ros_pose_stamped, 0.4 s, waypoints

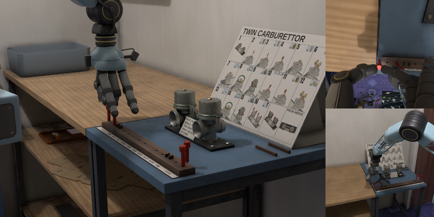R 648 370 863, 0 1 -100, -18 -98 -1, 7, tips 0 -18 158, 30 120 161, 0 13 160, -30 120 161. Base. Camera -172 -953 1232, 59 77 -24, 79 -62 -3
pose: {position: {x: 0.6481, y: 0.3704, z: 0.8626}, orientation: {x: -0.996, y: 0.092, z: 0.002, w: 0.005}}
gripper: {position: 0.0071}
thumb: {thumb_x: 0.0000, thumb_y: -0.0175, thumb_z: 0.1580}
index: {index_x: 0.0303, index_y: 0.1205, index_z: 0.1608}
middle: {middle_x: 0.0000, middle_y: 0.0129, middle_z: 0.1604}
ring: {ring_x: -0.0303, ring_y: 0.1202, ring_z: 0.1610}
base: {forward: 0.0000, left: 0.0000, turn_left: 0.000}

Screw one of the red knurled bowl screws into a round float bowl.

pose: {position: {x: 0.6481, y: 0.3707, z: 0.8723}, orientation: {x: -0.996, y: 0.092, z: 0.002, w: 0.005}}
gripper: {position: 0.0000}
thumb: {thumb_x: 0.0000, thumb_y: -0.0105, thumb_z: 0.1549}
index: {index_x: 0.0303, index_y: 0.1089, index_z: 0.1697}
middle: {middle_x: 0.0000, middle_y: 0.0028, middle_z: 0.1552}
ring: {ring_x: -0.0303, ring_y: 0.1087, ring_z: 0.1689}
base: {forward: -0.0001, left: 0.0000, turn_left: 0.000}
